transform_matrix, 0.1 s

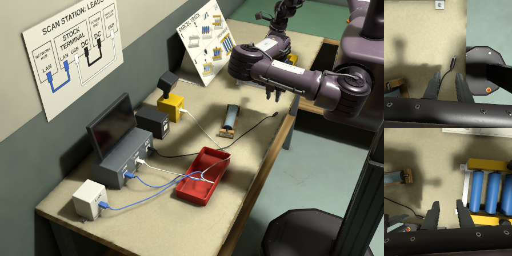R 438 -251 212, 25 4 -97, 17 -98 0, 31. L 347 -114 102, -2 -25 -97, -100 9 0, 27. Base. Camera 67 1228 1015, 34 -70 -63, -90 -44 0
right matrix: 0.952 0.173 0.253 0.438 0.167 -0.985 0.044 -0.251 0.257 0.001 -0.966 0.212; gripper: 0.031
left matrix: -0.086 -0.996 -0.017 0.347 -0.964 0.087 -0.250 -0.114 0.250 -0.005 -0.968 0.102; gripper: 0.027
base: 0.000 0.000 0.000

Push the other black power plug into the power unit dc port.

right matrix: 0.952 0.173 0.253 0.438 0.168 -0.985 0.043 -0.250 0.257 0.001 -0.966 0.213
left matrix: -0.178 -0.983 -0.038 0.337 -0.950 0.181 -0.253 -0.128 0.256 -0.009 -0.967 0.076
